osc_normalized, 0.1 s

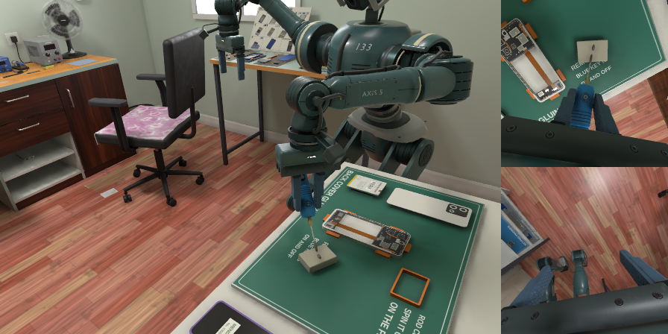R 398 -251 193, 0 0 -100, 0 -100 0, 110. L 592 364 92, 4 9 -100, 92 -40 0, 29. Base. Camera 967 781 492, -45 -75 -49, -84 54 -5

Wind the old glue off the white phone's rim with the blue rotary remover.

[0.000, 0.000, 0.000, 0.000, 0.000, 0.000, -1.00, -0.005, -0.003, 0.000, 0.000, 0.000, 0.000, 1.00, 0.000, 0.000, 0.000]
